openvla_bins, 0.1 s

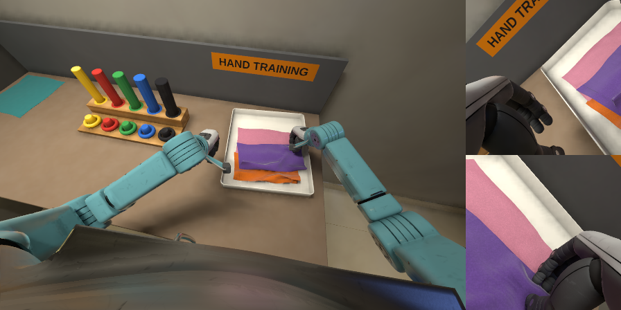R 246 -32 722, 1 56 83, -3 -83 56, 14, tips 16 33 123, 21 61 124, 4 63 124. L -65 -3 583, 1 47 88, -14 87 -46, 30, tips 15 -24 125, 21 -69 125, 4 -69 125. Base. Head 9 57. Camera 1412, 0 -54 -84

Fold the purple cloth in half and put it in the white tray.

128 128 128 128 128 128 43 128 127 128 128 128 128 128 128 128 128 128 128 128 128 128 80 128 128 128 128 128 128 128 128 128 128 128 128 128 128
